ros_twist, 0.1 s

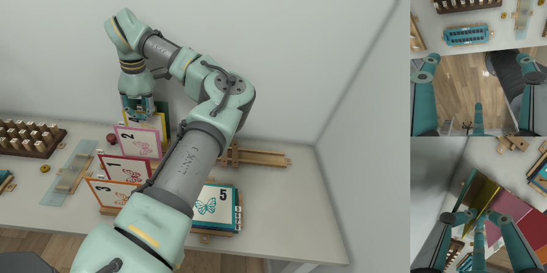R 551 -333 155, 0 0 -100, -91 40 -1, 0, tips 0 -10 146, 5 4 146, -6 4 145. L 484 166 328, 0 0 -100, 0 -100 0, 142, tips 0 82 147, 71 -41 147, -71 -41 147. Base. Camera 13 -316 595, 65 -26 -71, -32 -94 5

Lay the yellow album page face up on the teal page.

right_twist: {linear: {x: -0.001, y: -0.023, z: 0.157}, angular: {x: 0.09, y: -0.03, z: 0.01}}
right_gripper: {position: 0.034}
right_thumb: {thumb_x: 0.000, thumb_y: 0.000, thumb_z: 0.000}
right_index: {index_x: 0.000, index_y: 0.000, index_z: 0.000}
right_middle: {middle_x: 0.000, middle_y: 0.000, middle_z: 0.000}
left_twist: {linear: {x: 0.000, y: 0.000, z: 0.000}, angular: {x: 0.00, y: 0.00, z: 0.00}}
left_gripper: {position: 0.142}
left_thumb: {thumb_x: 0.000, thumb_y: 0.000, thumb_z: 0.000}
left_index: {index_x: 0.000, index_y: 0.000, index_z: 0.000}
left_middle: {middle_x: 0.000, middle_y: 0.000, middle_z: 0.000}
cmd_vel: {linear: {x: 0.000, y: 0.000}, angular: {z: 0.00}}
